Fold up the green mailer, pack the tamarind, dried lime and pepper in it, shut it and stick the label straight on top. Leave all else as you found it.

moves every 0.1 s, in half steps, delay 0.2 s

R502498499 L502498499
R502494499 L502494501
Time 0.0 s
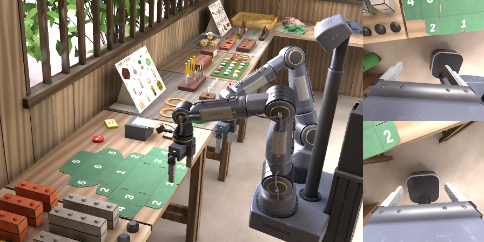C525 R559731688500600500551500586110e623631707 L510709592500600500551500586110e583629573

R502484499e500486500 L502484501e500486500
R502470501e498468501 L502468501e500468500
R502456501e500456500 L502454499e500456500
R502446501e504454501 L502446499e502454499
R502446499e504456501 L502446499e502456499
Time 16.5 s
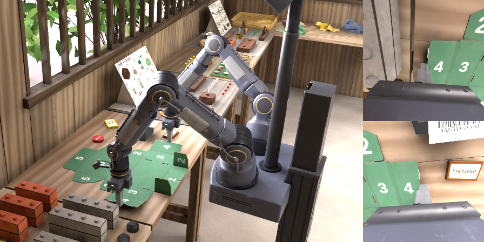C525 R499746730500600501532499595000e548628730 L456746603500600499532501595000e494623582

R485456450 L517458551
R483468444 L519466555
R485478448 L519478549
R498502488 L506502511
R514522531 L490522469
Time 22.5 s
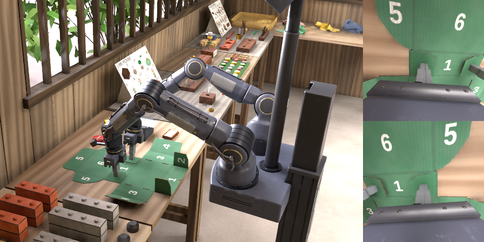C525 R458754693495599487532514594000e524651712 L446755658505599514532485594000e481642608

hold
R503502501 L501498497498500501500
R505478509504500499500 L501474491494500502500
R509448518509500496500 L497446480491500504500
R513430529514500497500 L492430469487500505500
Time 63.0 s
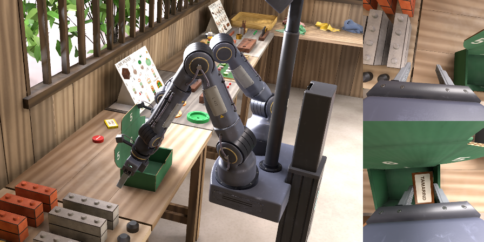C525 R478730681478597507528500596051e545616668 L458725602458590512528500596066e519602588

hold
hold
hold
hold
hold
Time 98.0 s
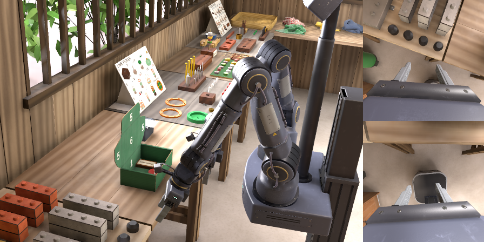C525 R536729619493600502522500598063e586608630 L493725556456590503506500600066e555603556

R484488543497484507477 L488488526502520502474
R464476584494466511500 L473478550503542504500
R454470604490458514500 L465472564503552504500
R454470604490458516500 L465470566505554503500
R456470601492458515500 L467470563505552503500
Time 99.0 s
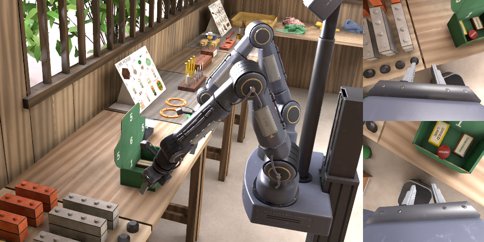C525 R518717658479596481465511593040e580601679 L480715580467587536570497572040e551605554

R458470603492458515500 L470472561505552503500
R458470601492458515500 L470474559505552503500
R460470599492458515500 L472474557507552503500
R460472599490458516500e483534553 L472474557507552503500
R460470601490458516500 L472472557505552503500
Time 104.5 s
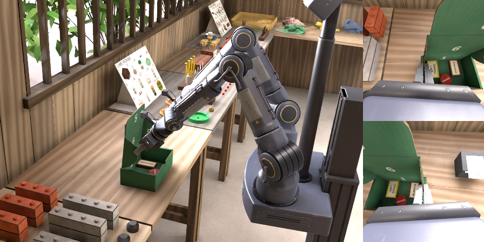C525 R483717693435575516524500597002e566609682 L468716641437575521532501595002e555614612

R523528491511506537500 L523530493511492537500e420522449
R523532491512502543500 L523532493512498543500e430546488
R523534493512500543500 L521534495512498543500e445564528
R519528493509500535500 L520528497511500535500
R511516494505500520500 L512514498507500519500
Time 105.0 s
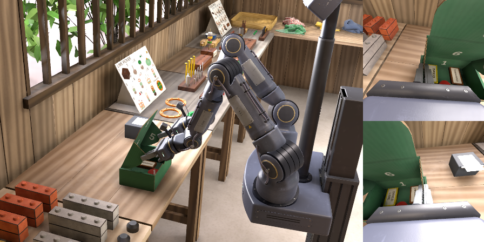C525 R489724690416547526531501595002e555622693 L474724641415548522525499597002e540622608

hold
hold
hold
hold
hold
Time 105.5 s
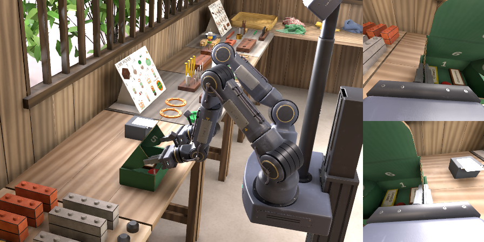C525 R490726690412539527531502595002e550627693 L476726641411540524525498597002e537626611

L500500500
R502498498
hold
hold
L500498500498500502540
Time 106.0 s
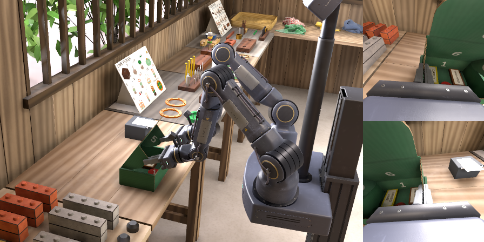C525 R490726690412539528531501595002e550627693 L475726641411540524525498597002e537626611

L500498500498500502540
L502498500500500502540
L502498500500498500540
L502498500500498500540
L502498500500500502540
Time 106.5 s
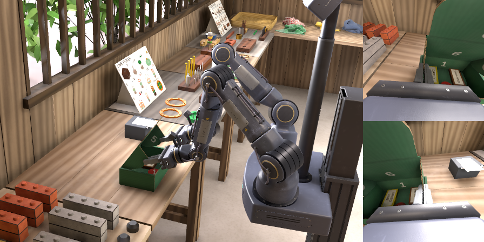C525 R490726690412540528531501595002e550627693 L475726641411540524525498597015e537626611

L502500498500500502527
hold
hold
hold
hold
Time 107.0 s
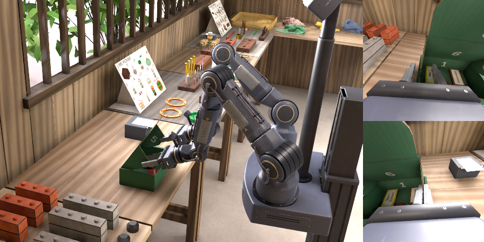C525 R490726690412540527531501595002e550627693 L475726641411539523525498597056e537627611

hold
L508494497
L523488493
L539482488
L550478485
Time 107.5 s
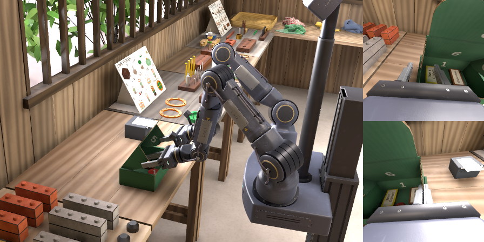C525 R490726690412540527531501595002e550627693 L478724640411539524525498597056e538626611

L549468489493506497500
L538450501477522493500
L525436508464536489500
L524430511460544488500
L525430508458544486500
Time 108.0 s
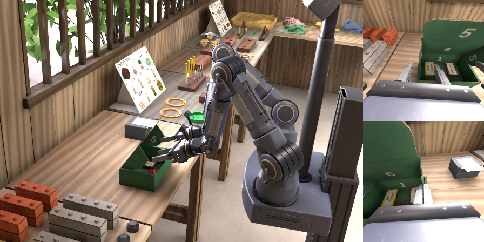C525 R490726690412540527530501595002e550627693 L487715640417547529538510592056e549612603

L525430508456542486500
L526432510458542486500
L526434510460544486500
L520434513460544486500
L511438519458544486500e572502548
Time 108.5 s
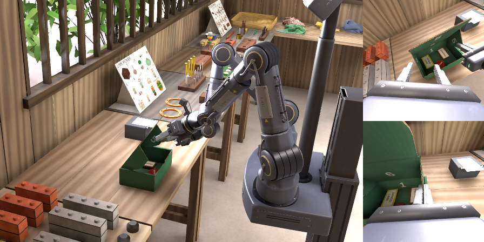C525 R490726690412540528531501595002e550627693 L493697642437569536572533561056e573598591

L491452523456542486500
L468468531456542486500
L449480542458542486500
L436486550458542486500
L435488552460542486500
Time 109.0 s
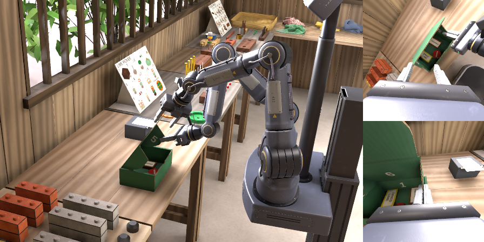C525 R490726690412540528531501595002e550627693 L488685650460588526592538514056e577602605

L436490550464540487500e410572565
L442492545468534488500
L466510527479522495500
L487528510492510499500
L502536500
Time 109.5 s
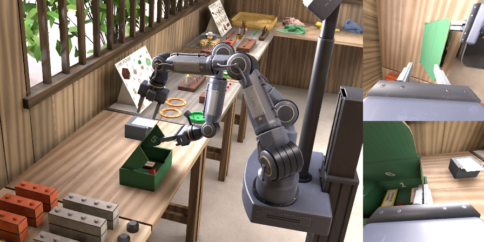C525 R490726690412540527530501595002e550627693 L473685661476597506593525474056e556618620

L506532497
L518526495
L533522491
L541526488
L538536486
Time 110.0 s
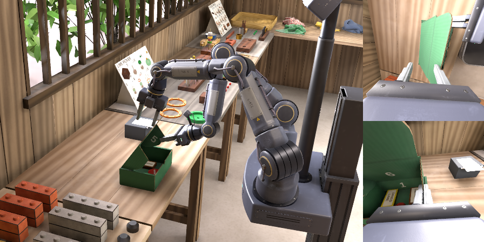C525 R490726690412539527530502595002e550627693 L476693661475597507593526473055e558618620

L529544488
L521550491
L511556494499500496500e492518517
L502556498499500494500
L490552499497500492500
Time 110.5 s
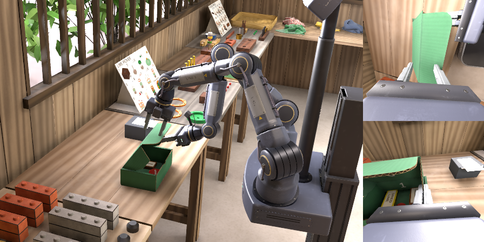C525 R490726689412539527530502595002e549628693 L482704659475597507593526473055e561617621

L484544502497500492500
L480536503497500492500
L478526503499500492500
L484516500499500494500
hold
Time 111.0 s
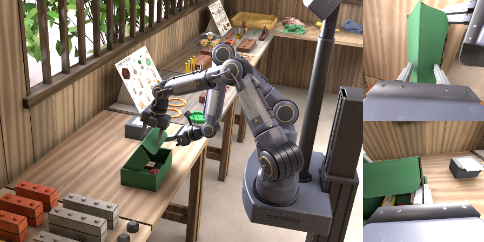C525 R490726690412540527530502595002e550627694 L478715661483598505595517473056e553625624

hold
hold
R502498498500500502524 L500502498500500500491
hold
hold
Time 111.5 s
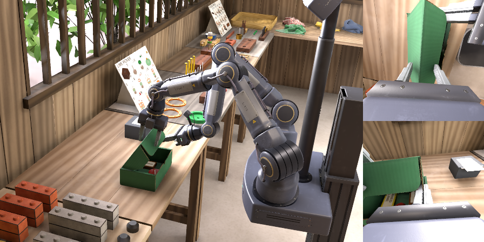C525 R490726690412539527530502595003e550627693 L477715660484599504595516472056e551626625

hold
R502498498
hold
R512494496
R531486490
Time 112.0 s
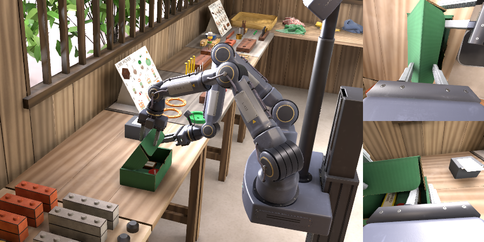C525 R490726690412539527530502595026e550628693 L477715661484599505595517472049e551626625

R546478483 L500504498
R556474480 L496510499500498498500
R546476499490504503500 L498520498500498502500
R527484534471512512500 L508528497504500516500
R511488565454518519500 L519530493508500527500
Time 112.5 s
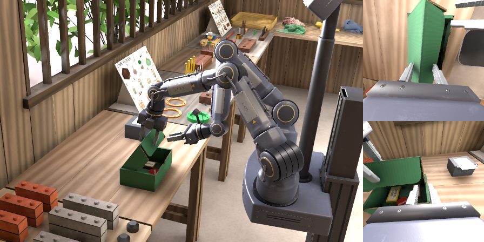C525 R500721687412539527531504595026e553623693 L477716661484599505595517473048e551627625

R505490576449518522500 L527532492509500533500
R503490578447518522500 L527534492509500533500
R503490576449518522500 L525532492509500533500
R503490574451520521500 L521528493508500529500
R501494577451520521500 L517524493507500523500
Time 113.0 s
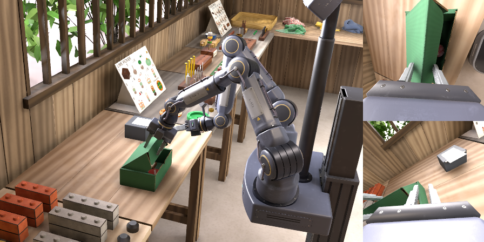C525 R502719706410535525540550577026e565624713 L482725659457590512586545475049e563622628

R495498579449518522500 L515524494507500519500
R489504580449518522500 L511522494505500518500
R485510579449518522500 L509518495504500514500
R482516583449520522500
R476522584449520522500
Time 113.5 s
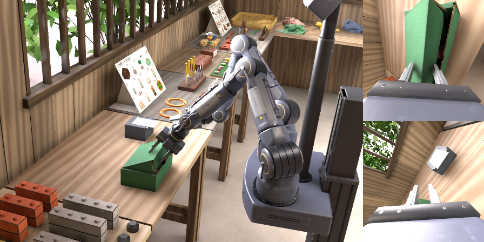C525 R499720730408528526536587533026e576629727 L486731658441579517576561478049e569625633

R472524585449518522500 L500498498500500500500
R467538578456516520500
R458558559470512514500
R460560534483506507500
R478534513
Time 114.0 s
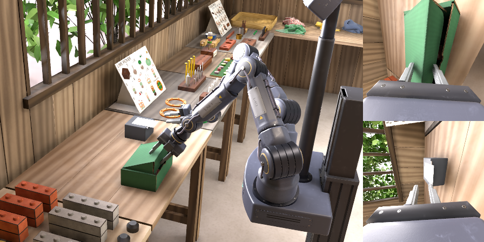C525 R491729748407524529524597496026e579644739 L486731658441579517576561478049e569625633

hold
L502500498
hold
hold
hold
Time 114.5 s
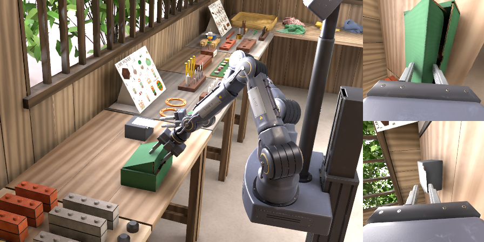C525 R488734750408524529523597492026e577649740 L485731658441579517576561478049e569625633

R499496496
hold
hold
hold
L502500498500500500506
